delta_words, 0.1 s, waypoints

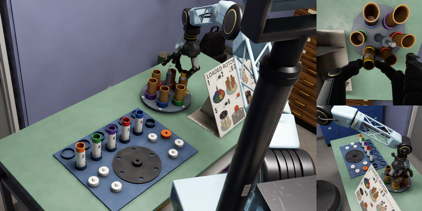R 228 991 1521, 1 100 1, -71 0 70, 27, tips 0 -28 175, 30 107 171, 0 23 178, -30 95 176. Camera 2007, 6 62 78, 99 -10 0

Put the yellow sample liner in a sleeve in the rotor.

R down 15 tipaway 0 close 14t500513496i500500501m500480493r500500500
